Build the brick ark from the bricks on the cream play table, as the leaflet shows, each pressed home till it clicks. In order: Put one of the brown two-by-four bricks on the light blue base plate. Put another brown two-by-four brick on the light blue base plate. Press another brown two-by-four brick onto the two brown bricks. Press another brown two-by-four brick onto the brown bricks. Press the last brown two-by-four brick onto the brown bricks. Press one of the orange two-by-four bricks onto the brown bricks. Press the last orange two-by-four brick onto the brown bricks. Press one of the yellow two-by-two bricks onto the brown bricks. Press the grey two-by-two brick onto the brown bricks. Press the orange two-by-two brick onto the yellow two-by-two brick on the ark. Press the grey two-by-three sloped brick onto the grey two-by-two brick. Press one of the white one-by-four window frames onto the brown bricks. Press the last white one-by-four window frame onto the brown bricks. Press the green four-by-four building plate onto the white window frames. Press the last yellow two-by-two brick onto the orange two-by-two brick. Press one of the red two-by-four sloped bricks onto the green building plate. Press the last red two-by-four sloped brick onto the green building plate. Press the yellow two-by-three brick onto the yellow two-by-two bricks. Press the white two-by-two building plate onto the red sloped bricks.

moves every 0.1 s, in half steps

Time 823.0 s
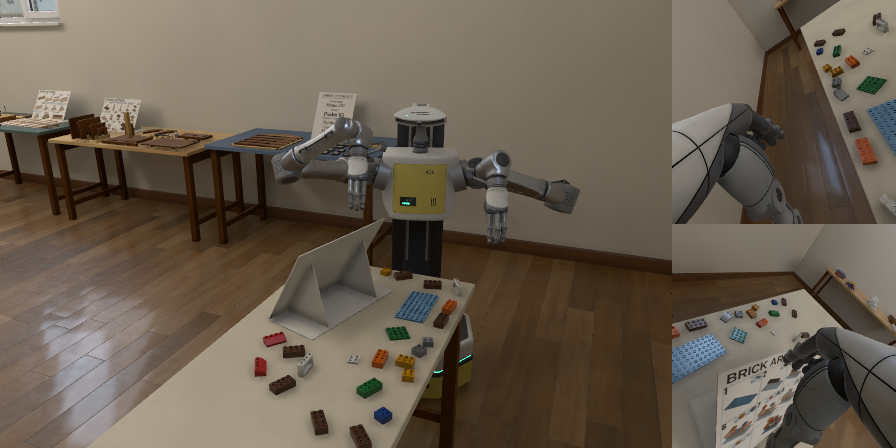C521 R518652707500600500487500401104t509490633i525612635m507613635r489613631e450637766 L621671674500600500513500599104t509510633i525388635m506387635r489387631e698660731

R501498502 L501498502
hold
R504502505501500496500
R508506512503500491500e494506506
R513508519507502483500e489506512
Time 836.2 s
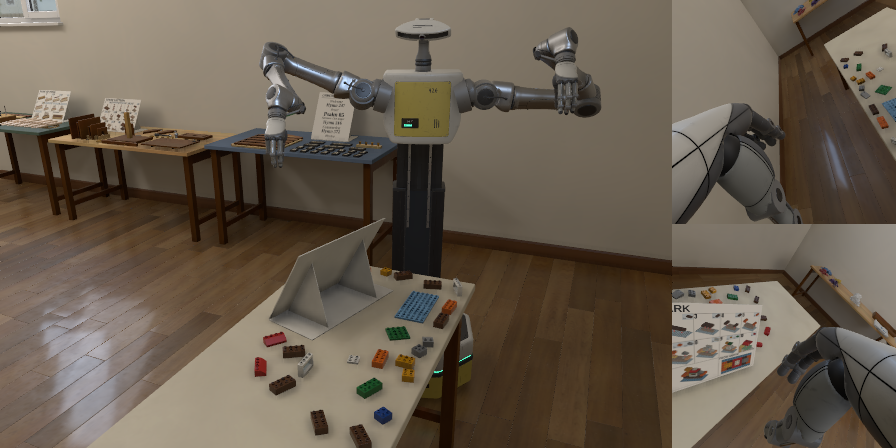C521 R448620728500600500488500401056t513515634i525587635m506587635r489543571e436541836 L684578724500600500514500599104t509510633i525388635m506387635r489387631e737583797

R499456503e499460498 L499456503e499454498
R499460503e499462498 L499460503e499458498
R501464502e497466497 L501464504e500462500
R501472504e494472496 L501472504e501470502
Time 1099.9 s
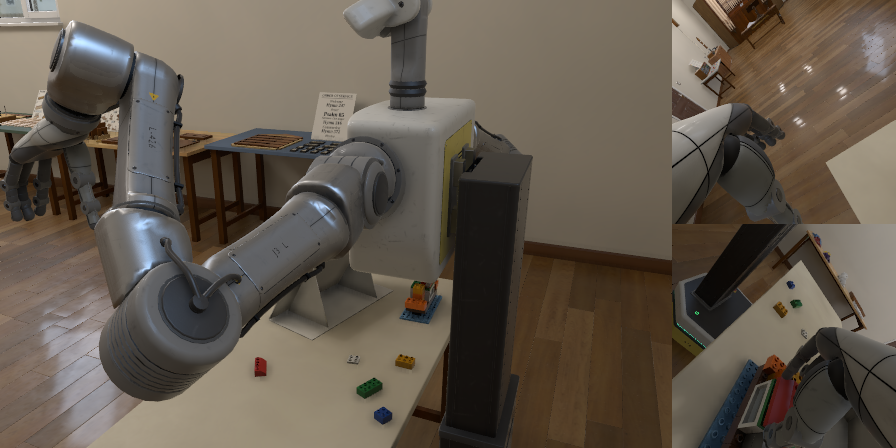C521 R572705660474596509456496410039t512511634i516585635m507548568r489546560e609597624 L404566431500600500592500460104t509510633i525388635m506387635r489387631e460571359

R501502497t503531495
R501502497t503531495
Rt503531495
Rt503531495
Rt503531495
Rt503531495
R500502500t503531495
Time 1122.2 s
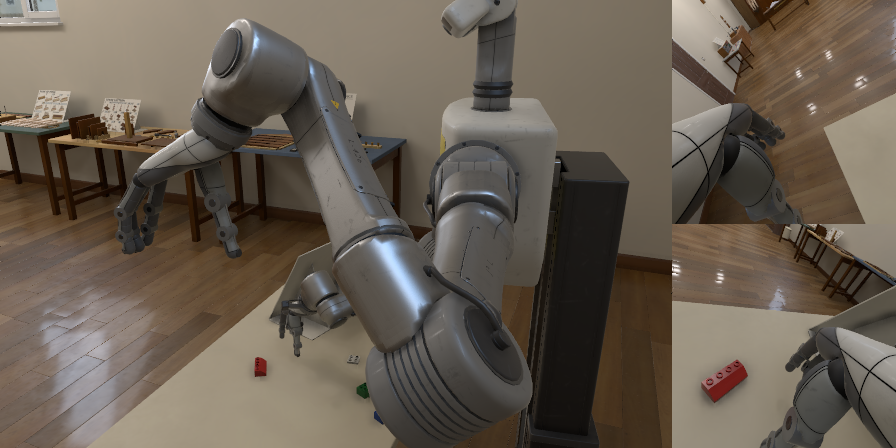C521 R460714584483598491461502592059t510499634i516602636m507547580r489543571e564653589 L453566404500600500597500476104t509510633i525388635m506387635r489387631e521571343

R445502487500536506500
R447504486499534504500
R449510487499532504500
R456516489500528506500
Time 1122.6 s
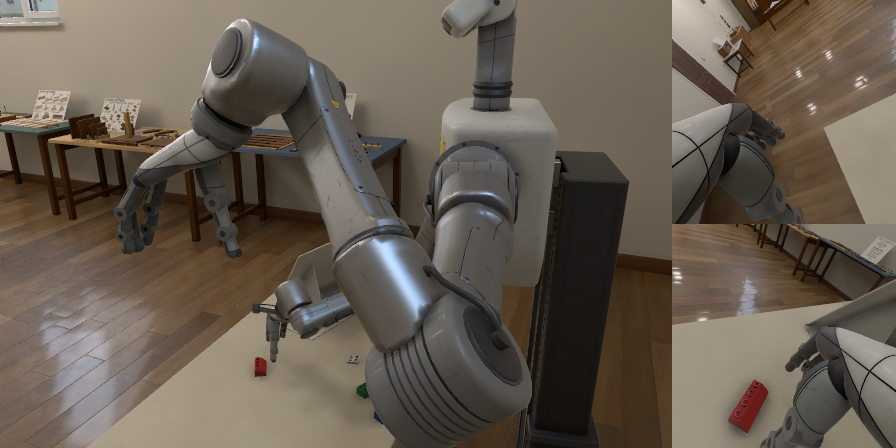C521 R448716581478597495485502599059t510499634i516602636m507547580r489543571e549654576 L453566404500600500597500476104t509510633i525388635m506387635r489387631e521571343

R472522492501518504500
R486524496501510502500
R496518499
hold
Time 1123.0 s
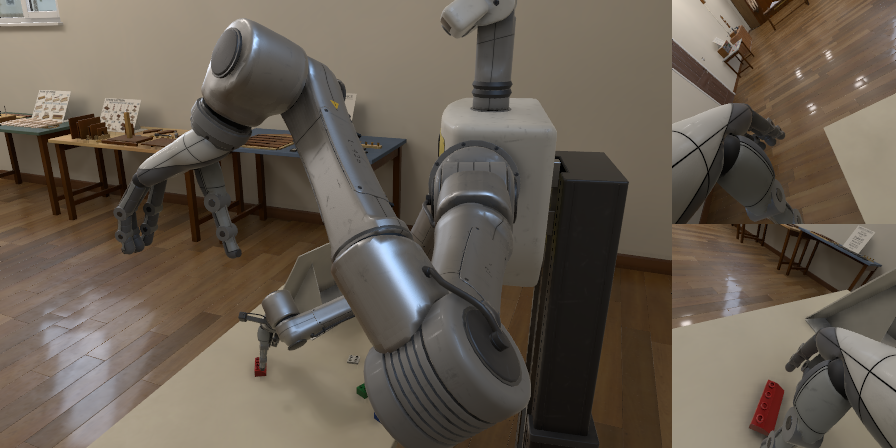C521 R444720580476597497495501600059t510499634i516602636m507547580r489543571e543654570 L453566404500600500597500476104t509510633i525388635m506387635r489387631e521571343

hold
hold
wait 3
R503498503
hold
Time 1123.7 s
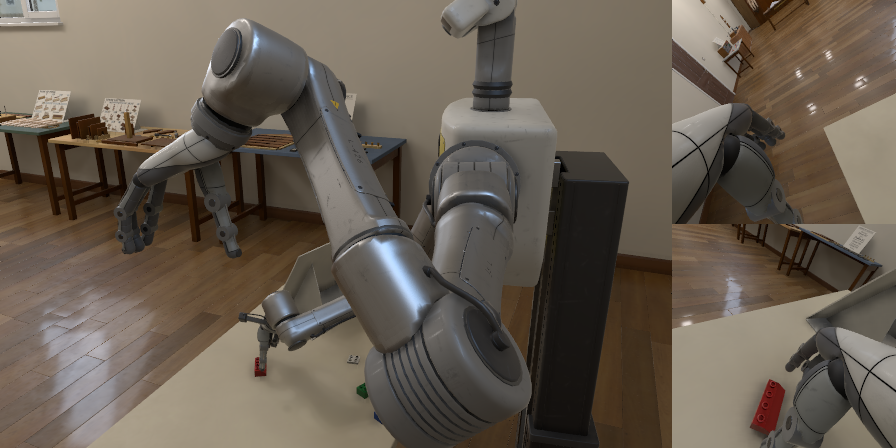C521 R444720580476597497494501600059t510499634i516602636m507547580r489543571e543654570 L453566404500600500597500476104t509510633i525388635m506387635r489387631e521571343

hold
hold
R504504501501502502500t500501500i500498500
R507510502t501505500i501494500e499498503
R507526502499502503500t501508500i500491500e494496500
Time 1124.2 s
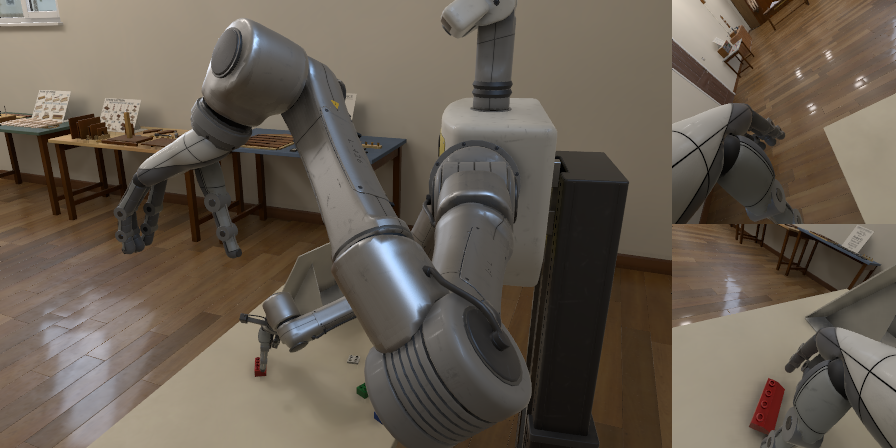C521 R444722580475597498495501600056t510501634i516599636m507547580r489543571e543654571 L453566404500600500597500476104t509510633i525388635m506387635r489387631e521571343

R503538503t501509500i500490500e489496493
R503532501t502509500i500490500e489498491
R503516501t501509500i500495500
R503506501500500500500t501508500i500496500
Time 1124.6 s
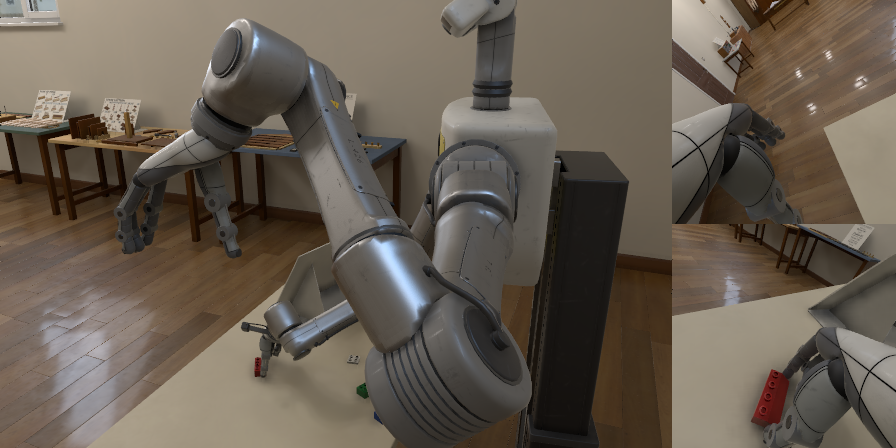C521 R444728580475597497496502600040t512511634i516588636m507547580r489543571e542653570 L453566404500600500597500476104t509510633i525388635m506387635r489387631e521571343

Rt500504500i501493500
Rt501517498i502479497m500500497r500500497
R503500501t501530494i503467492
Rt502534493i503465491m500500496r500500497
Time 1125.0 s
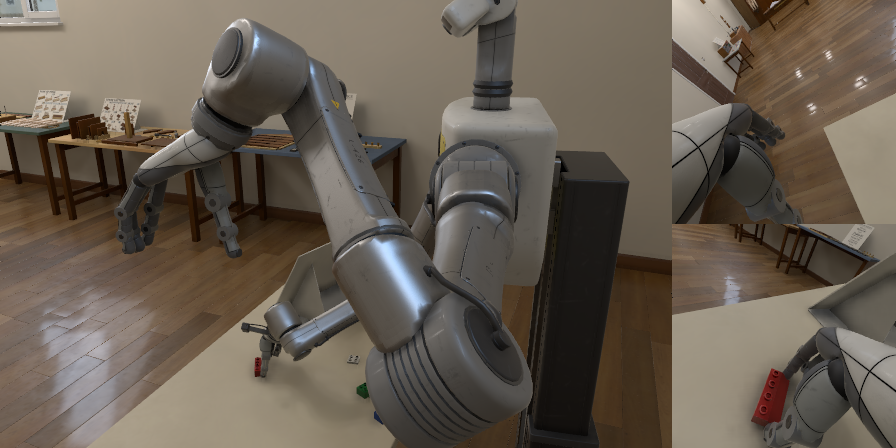C521 R445728580475597497496502600038t512512634i517586635m507547578r489544569e542653569 L453566404500600500597500476104t509510633i525388635m506387635r489387631e521571343

Rt503537492i504464490m500500497r500500497
Rt503537492m500500497r500500497
R503496501t503536492m500500497r500500497
R503486501t502536492m500500497r500501497
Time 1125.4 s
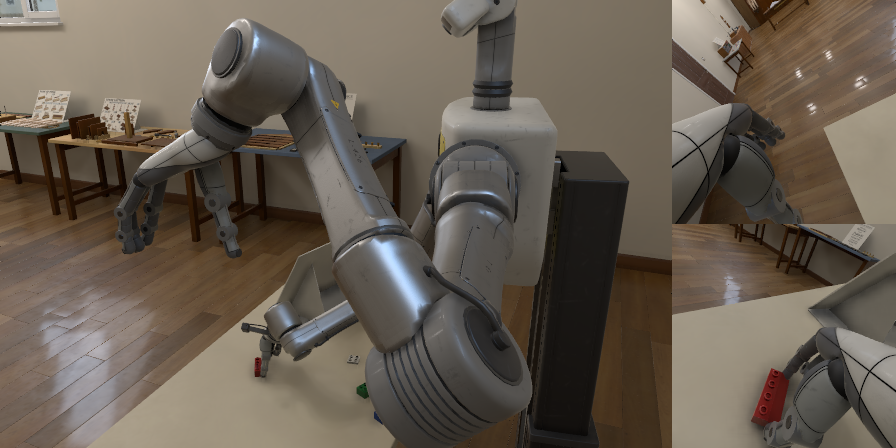C521 R445728580475597497496502600037t512513634i517586635m507547574r489544565e542653569 L453566404500600500597500476104t509510633i525388635m506387635r489387631e521571343

R503470501t503536492m500500497r500501497
R503450501t503535493i503465491m500500497r500501497
R501438502t502533493i502466492m500500497
R501458502t502533493i502467492m500501497r500501498
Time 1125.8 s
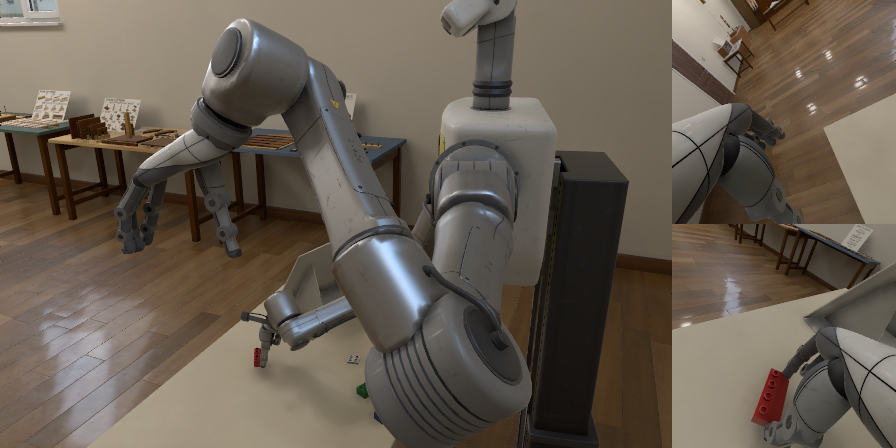C521 R445719580474597497496502600038t512513634i517586635m507547570r489545562e544654571 L453566404500600500597500476104t509510633i525388635m506387635r489387631e521571343

Rt502532494i503468493
R503498501t502530494i504469493m500501499r500502499
Rt502529494i504470493
R503498503500498500500t502529495
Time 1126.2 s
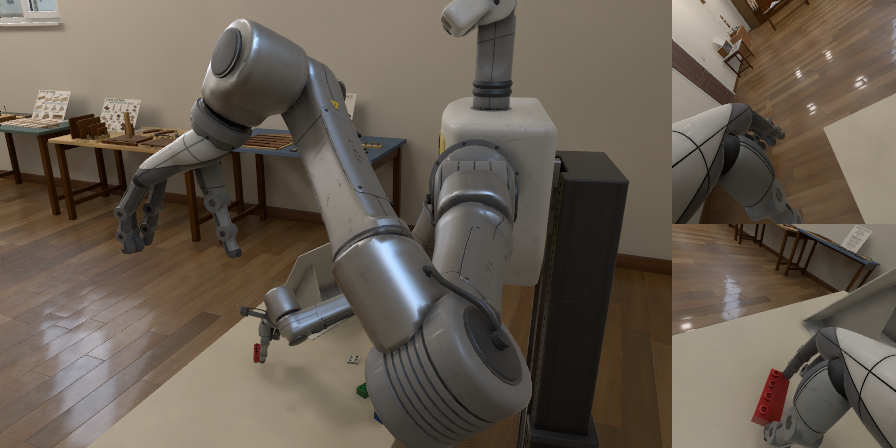C521 R445717580475597497496502600038t512513634i517586635m507548568r489547560e544654571 L453566404500600500597500476104t509510633i525388635m506387635r489387631e521571343

R514494510500492500500t502529494
R528488520500484500500t502531494i502469493
R542486532500474500500t502531494e558500559
R551486540500466500500t502532494i502468492
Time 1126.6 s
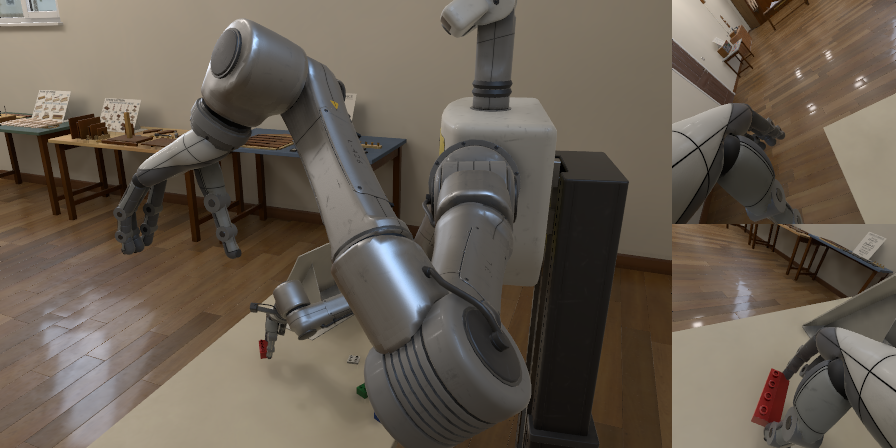C521 R450715584476597495485501599038t512513634i517586635m507549568r489547560e552654578 L453566404500600500597500476104t509510633i525388635m506387635r489387631e521571343

R557486544498464501500t502532494
R557486544498464501500t502531494
R556486542500464500500t502531494i504469493
R554486543500464500500t502530494i504470493e570464578
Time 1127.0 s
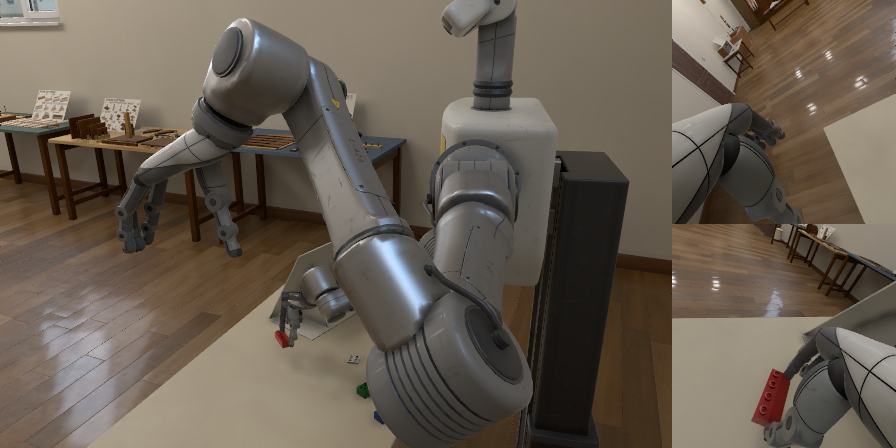C521 R461712593478597489459501591038t512512634i515586635m507549568r489547560e569651594 L453566404500600500597500476104t509510633i525388635m506387635r489387631e521571343

R554486543498464501500t502530495e567456581
R556488542498462501500t502530495e564450578
R557488544498462501500t502530495e561444575
R557488544498464501500t502530495e555438570
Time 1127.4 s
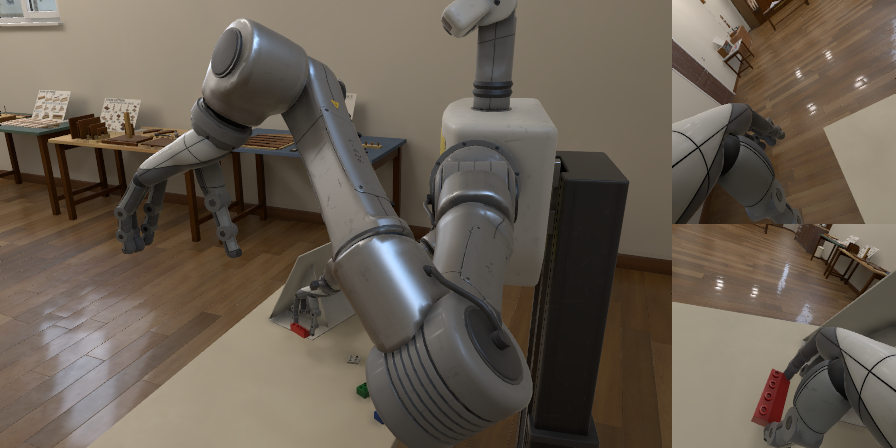C521 R473710601482597483436501577038t512512634i516586635m507549568r489547560e583640610 L453566404500600500597500476104t509510633i525388635m506387635r489387631e521571343

R557486544498464501500t502530494e550432568
R555486545500464500500t502531494e542428564
R555488545500464500500t501531494i504469493e537424561
R554488543498464501500t501532494
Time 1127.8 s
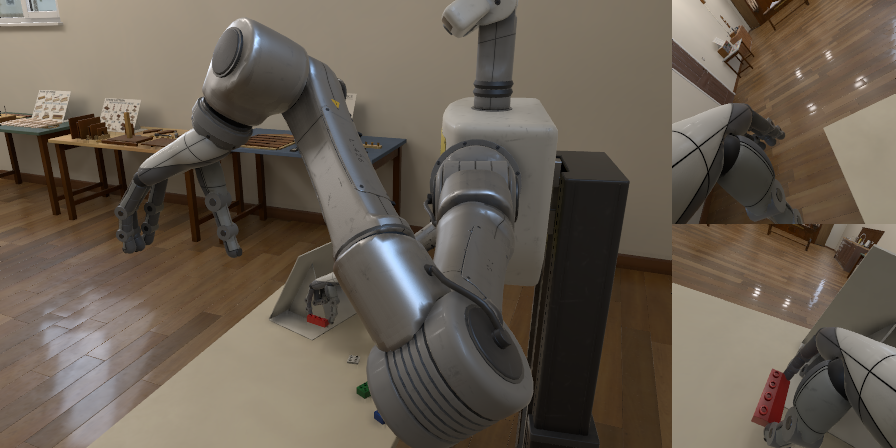C521 R485707610487597480418501557038t512512634i516586635m507549568r489547560e592625624 L453566404500600500597500476104t509510633i525388635m506387635r489387631e521571343

R556488542498464501500t501532494
R555486545498464501500t501532494
R556488542498464501500t501532494i503468493
R554488543498464501500t501532493i503468492
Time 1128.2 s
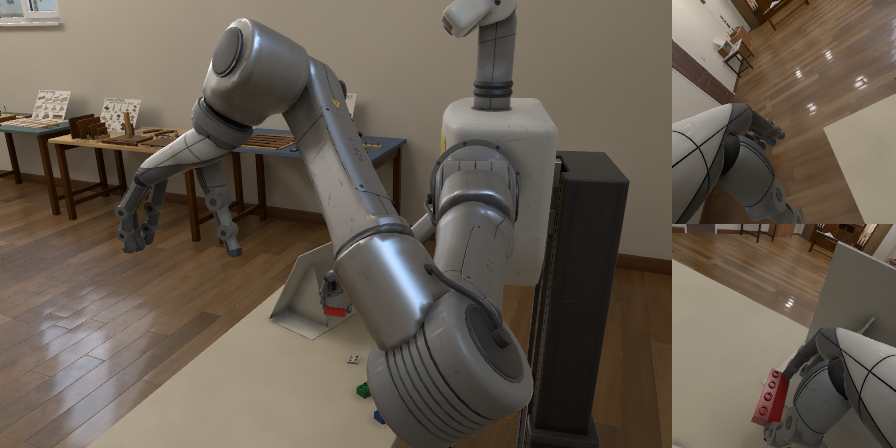C521 R497705619493597476406501533038t512512634i516586635m507549568r489547560e597609634 L453566404500600500597500476104t509510633i525388635m506387635r489387631e521571343

R554488543500464500500t501533493
R552488544500464500500t501532494
R554488543499464498500t501531494
R555486545499464498500t501531494i504469493
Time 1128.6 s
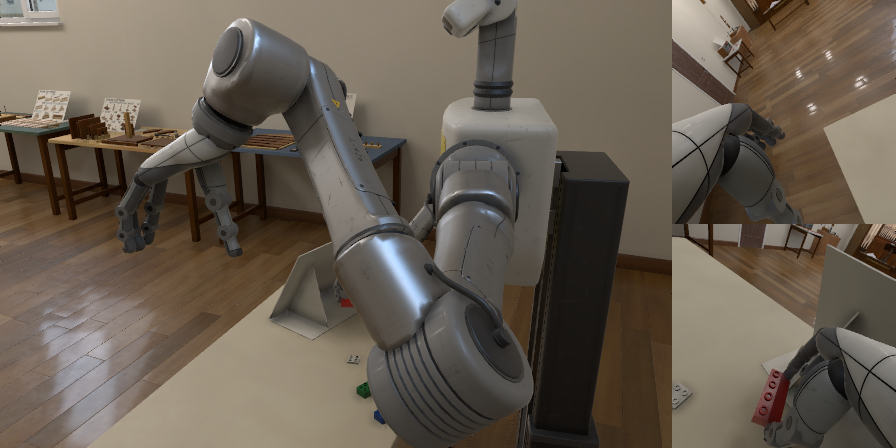C521 R508703627500597476400501507038t512512634i515585635m507549568r489547560e596594640 L453566404500600500597500476104t509510633i525388635m506387635r489387631e521571343

R555486545500462500500t501530495i504470494
R556488542498462501500t501529495i504471494
R556488540497464499500t500529495
R554488541499464498500t501530495
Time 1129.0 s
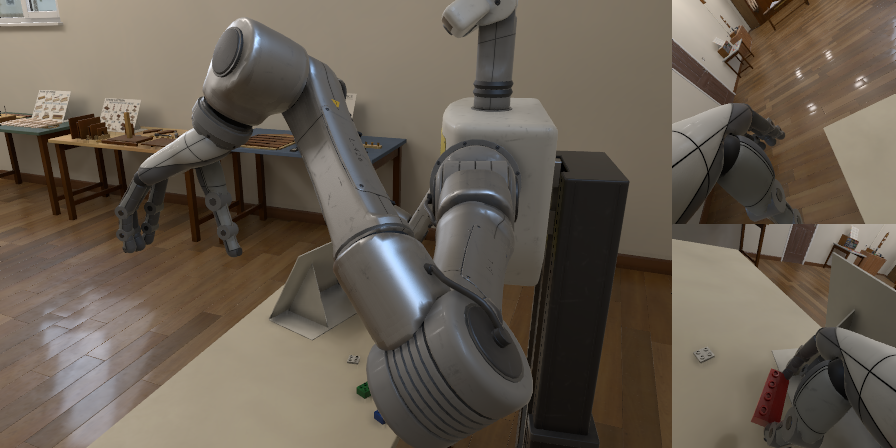C521 R520700636506597476402501479038t512512634i517586636m507549568r489547560e593584644 L453566404500600500597500476104t509510633i525388635m506387635r489387631e521571343

R554488541499464498500t500530494i502470493
R556488540499464498500t501531494i502469493
R556488540500464500500t501531494
R554488541500464500500t501531494
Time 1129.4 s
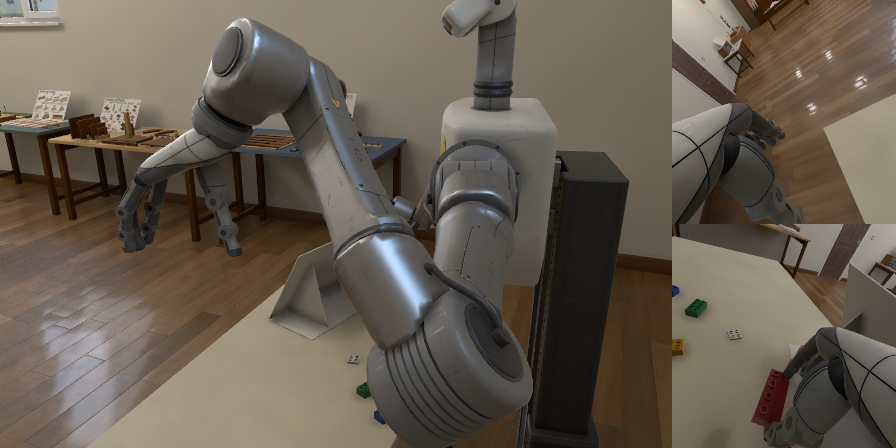C521 R532698645512597479411501454038t512512634i516586635m507549568r489547560e591581645 L453566404500600500597500476104t509510633i525388635m506387635r489387631e521571343

R553490539499462498500t501531494
R555490539499462498500t501530495i503470493
R553490539499464498500t501530495
R555492539499464498500t501530494
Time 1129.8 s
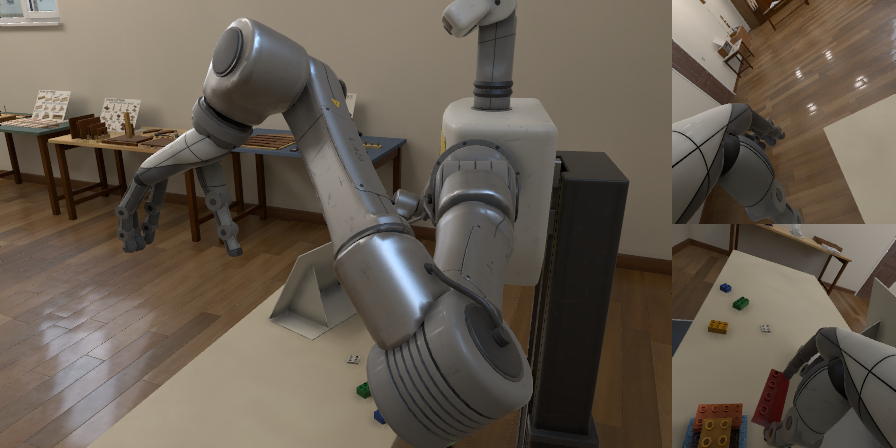C521 R543695654517597483427501432038t512512634i516586635m507549568r489547560e589581645 L453566404500600500597500476104t509510633i525388635m506387635r489387631e521571343

R553494539499464498500t501530494
R553496539502464499500t501530494
R549502534502468499500t500530494
R541508528499472498500t500530495
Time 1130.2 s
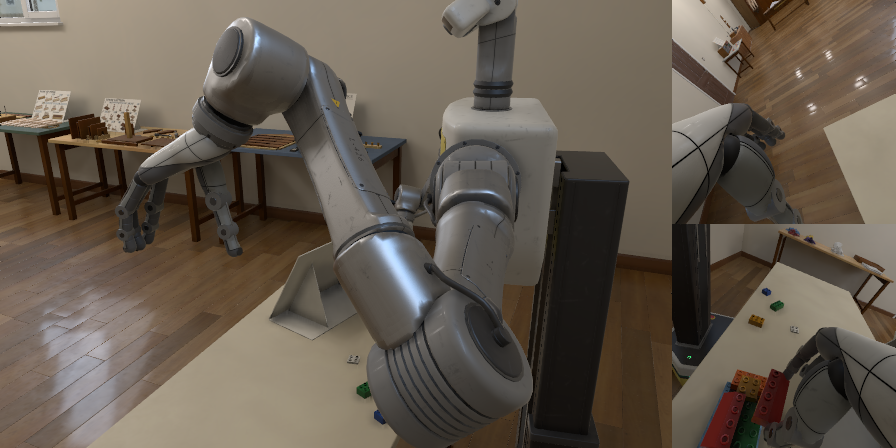C521 R555695663521597488446501416038t512512634i516586635m507549568r489547560e587584645 L453566404500600500597500476104t509510633i525388635m506387635r489387631e521571343

R530516520499478498500t500530495
R519520513501486497500t500530495
R510516505t500530495
R503504501502498499500t500530495i503471494
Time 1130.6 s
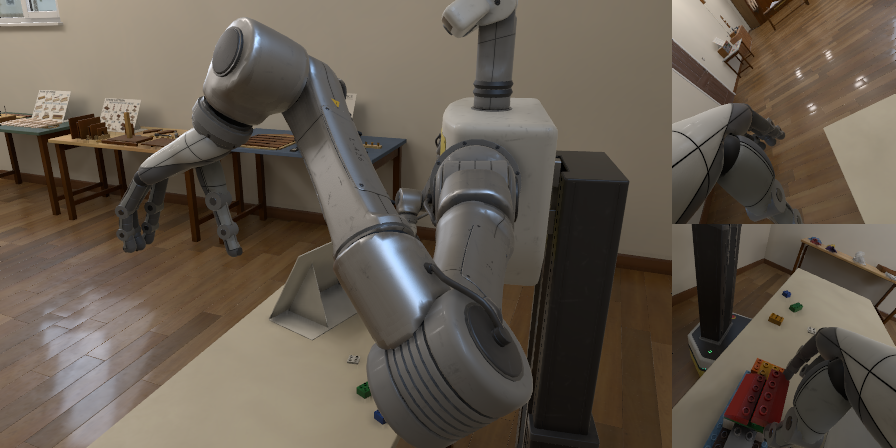C521 R559698666523597490456501410039t512512634i516585635m507549568r489547560e584590644 L453566405500600500597500476104t509510633i525388635m506387635r489387631e521571343

Rt500530495
Rt500530494i503471493
Rt501531494
Rt501531494i503470493
Rt501531494
R501498496t501531494
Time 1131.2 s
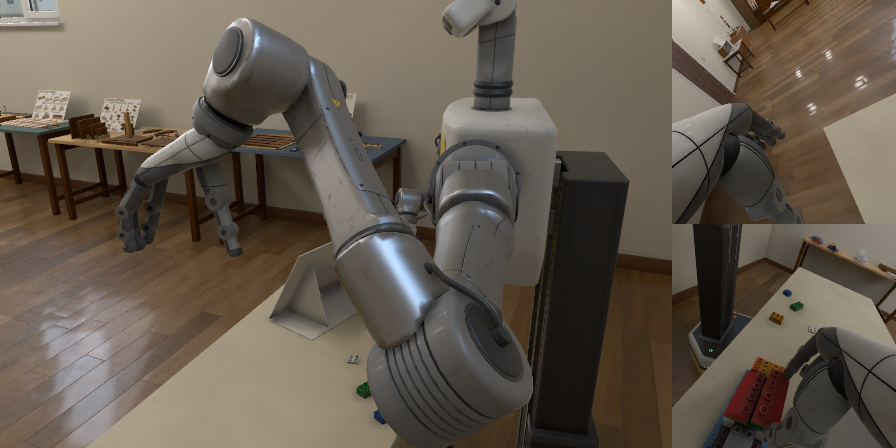C521 R559698666523597491456502410038t512512634i517585635m507549568r489547560e584590644 L453566404500600500597500476104t509510633i525388635m506387635r489387631e521571343

Rt501531494
R501498497t501531494
Rt501531494
Rt501531494
R499500498t501531494
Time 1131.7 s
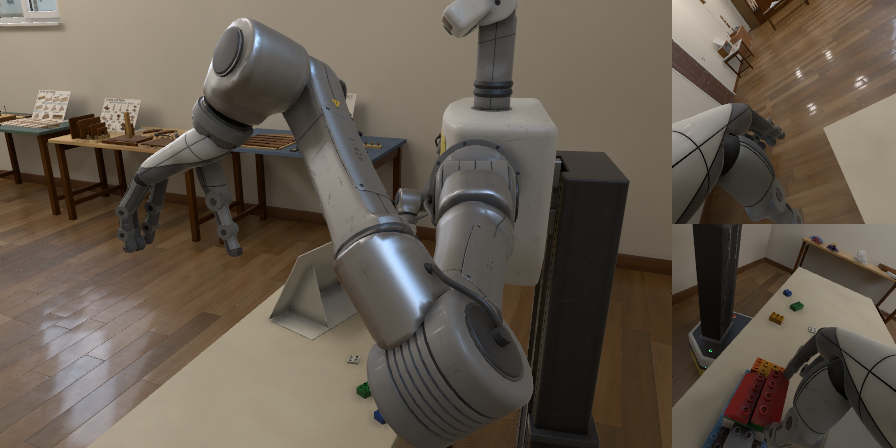C521 R559698666523597491456502410038t512512634i517585635m507549568r489547560e584590644 L454566404500600500597500476104t509510633i525388635m506387635r489387631e521571343

R499502496498502501500t501531494
R499512496t501531494
R501526497500502500500t501531494
R501530497t501531494
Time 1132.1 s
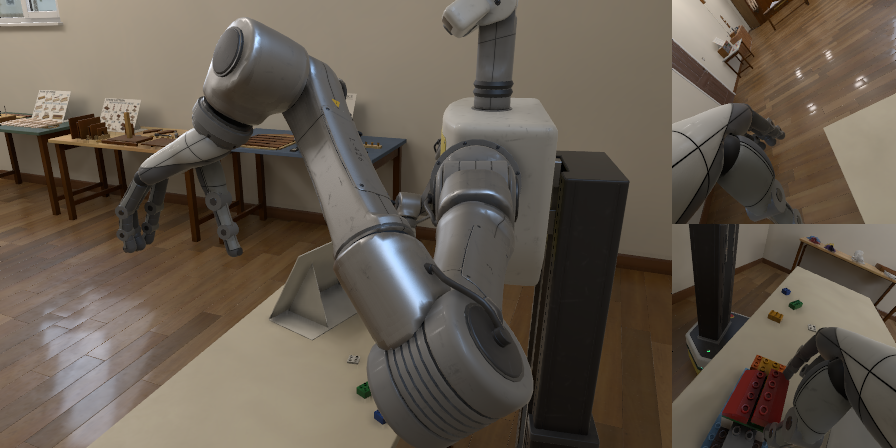C521 R559702665523597489455501411038t512512634i517585635m507549568r489547560e583594643 L454566404500600500597500476104t509510633i525388635m506387635r489387631e521571343

R501520497t501531495
R503510495t501531495
R504504494t501531494
R503502495t501531494
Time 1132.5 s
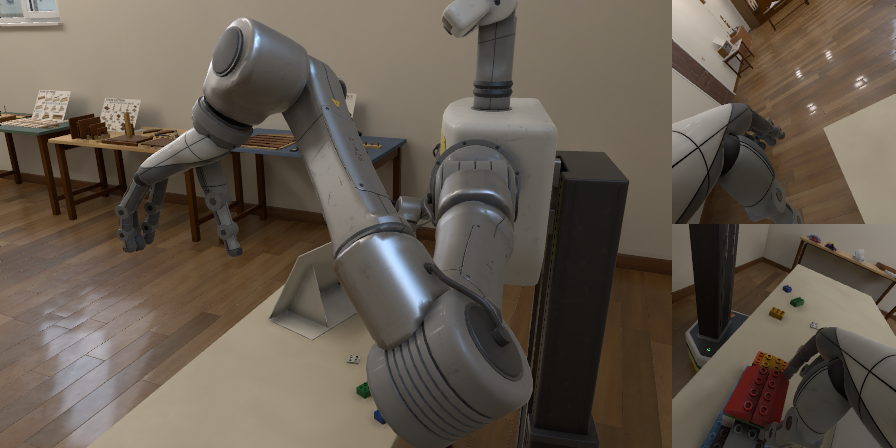C521 R559705665523597489455501411039t512512634i517585635m507549568r489547560e583597642 L453566404500600500597500476104t509510633i525388635m506387635r489387631e521571343

R501502497t501531494
R501502497t501531494
Rt501531494
Rt501531494
Rt501531495
Rt501531495
R501502497t501531494
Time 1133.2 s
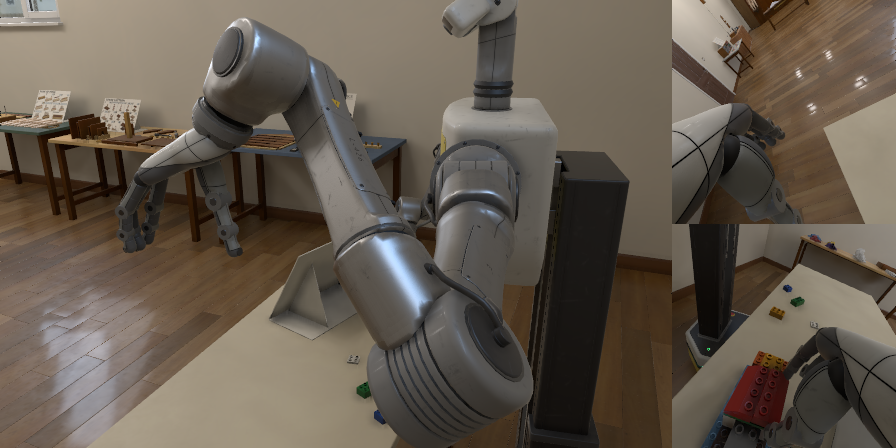C521 R559705665523597490455501411039t512512634i517585635m507549568r489547560e582597642 L454566404500600500597500476104t509510633i525388635m506387635r489387631e521571343

R501506497t501531494
R501510497t501531494
R503512497t501531494
R503514497t501532494
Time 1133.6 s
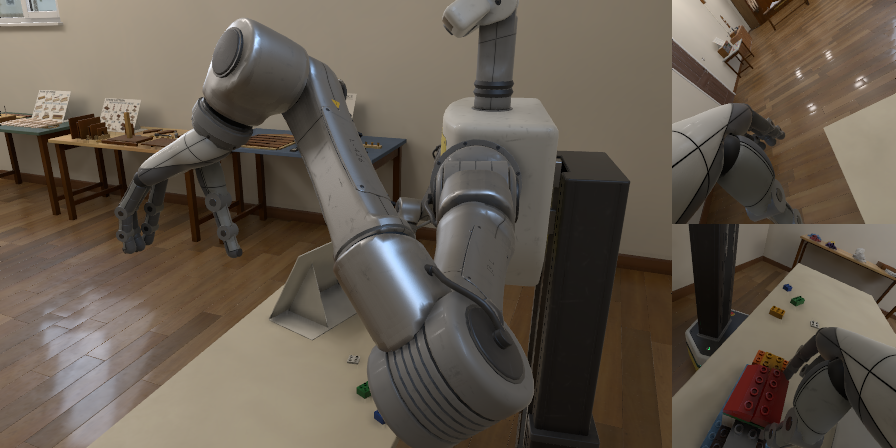C521 R559706665523597490455501411039t512512634i517585635m507549568r489547560e582599641 L453566404500600500597500476104t509510633i525388635m506387635r489387631e521571343

Rt501532495
R504508499t501531495
R504502499t501531495
R503500497t501532494
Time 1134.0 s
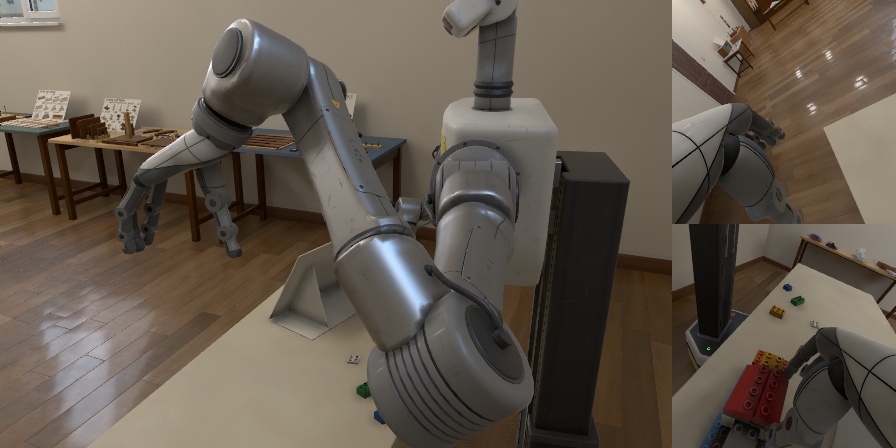C521 R559706665523597490455501411039t512512634i517585635m507549568r489547560e582599641 L453566404500600500597500476104t509510633i525388635m506387635r489387631e521571343

Rt502532494
Rt502533494
Rt502533494
Rt502533494
Rt501517499i501485498
Rt500501500i500500501
Rt500499500i500501500
R504502499
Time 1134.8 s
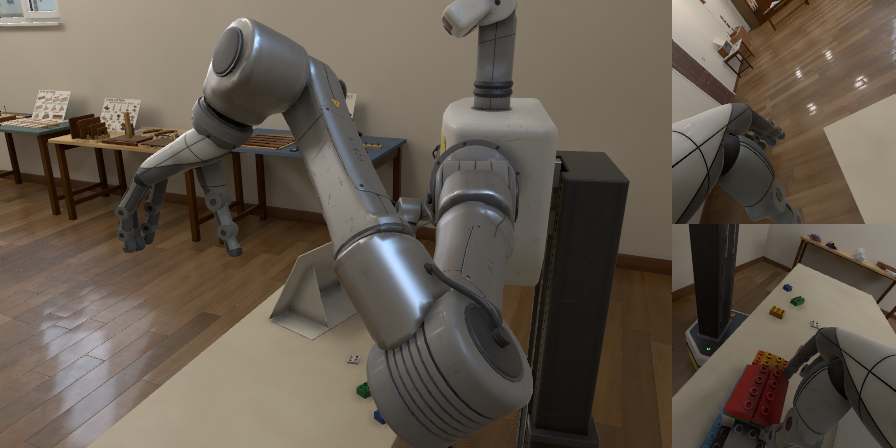C521 R559706665523597490455501411042t512510634i517587636m507549568r489547560e582598641 L453566404500600500597500476104t509510633i525388635m506387635r489387631e521571343

Rt500499500i500500499
Ri500501500
Rt499496500i500505500m500500501
Rt499496500i500508500m500499506r500498505
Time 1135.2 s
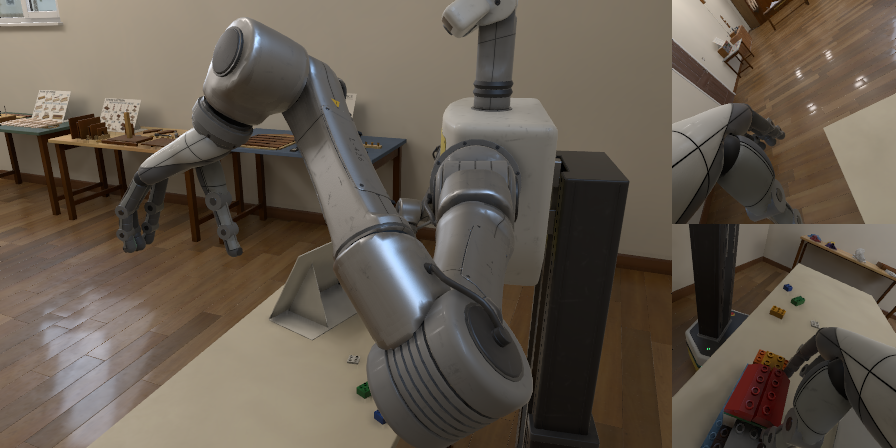C521 R559706665523597490455501411046t511507634i517591635m507548569r489547560e582599641 L453566404500600500597500476104t509510633i525388635m506387635r489387631e521571343

Rt500498500i500506500m500498508
Rt500501500i499502500m500499508r500499506
Rm500500506r500499506
hold
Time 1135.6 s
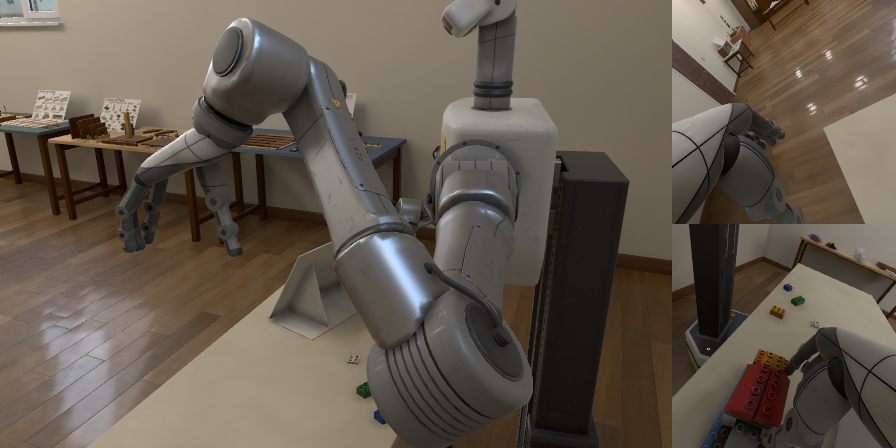C521 R559706665523597490455501411048t511507634i516594635m507547579r489544569e582599641 L453566404500600500597500476104t509510633i525388635m506387635r489387631e521571343

Rm500500502r500499503
Rr500499502
R499490498m500500501
R500478500
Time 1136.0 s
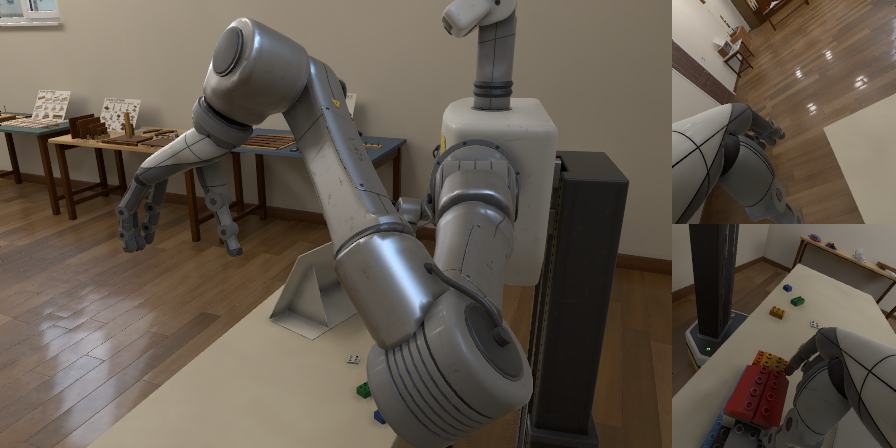C521 R559705665523597490455501411047t511507634i516594635m507547580r489543571e582598641 L453566405500600500597500476104t509510633i525388635m506387635r489387631e521571343

R502472499501500504500
R507474496504498511500
R511476494508498518500
R513476494509498520500
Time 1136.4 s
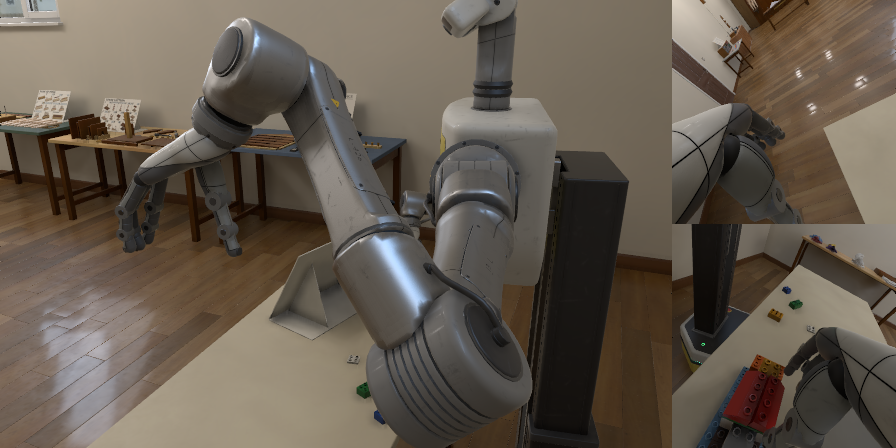C521 R560700665514599494456501410047t511507634i516594635m507547580r489543571e588589644 L453566405500600500597500476104t509510633i525388635m506387635r489387631e521571343

R509480495506498517500
hold
R501496497
hold
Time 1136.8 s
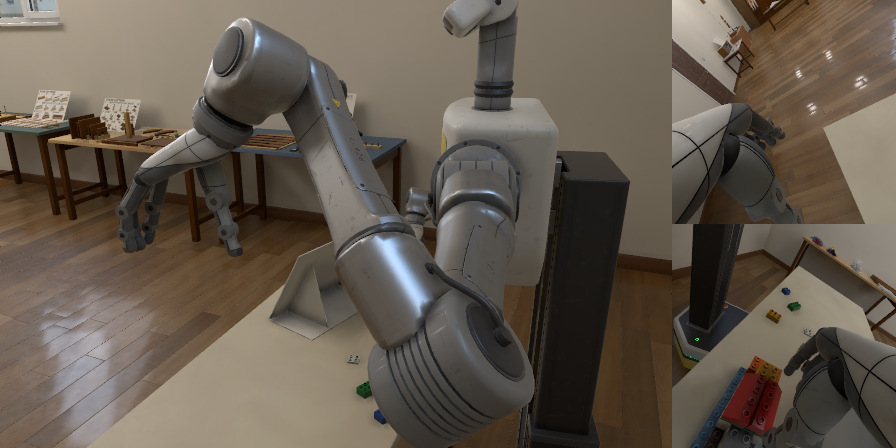C521 R560698664509600496457500410047t511507634i516594635m507547580r489543571e592585644 L453566404500600500597500476104t509510633i525388635m506387635r489387631e521571343

hold
Rt500503500i500496500
Rt501507500i500492500
R502500499t501509500i500490500
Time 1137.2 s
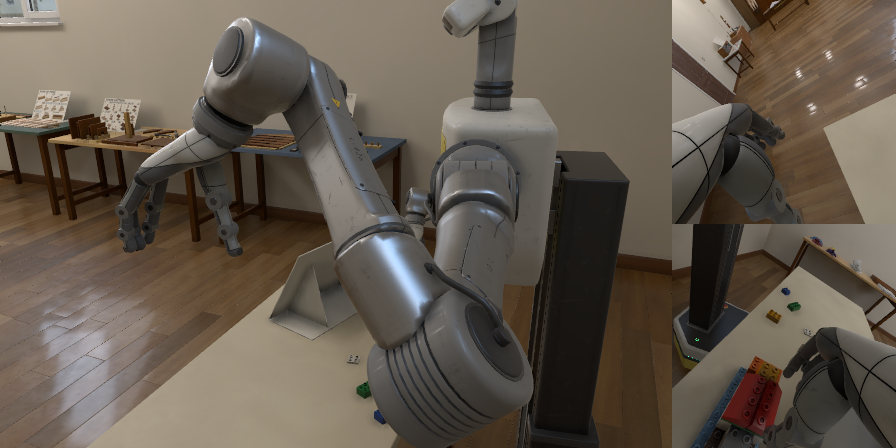C521 R560698664509600496457500410040t512512634i516588635m507547580r489543571e592585644 L454566404500600500597500476104t509510633i525388635m506387635r489387631e521571343

Rt502510500i500490500
Rt501510500i500490500
Rt501508500i500489500
Rt501507500i500489500
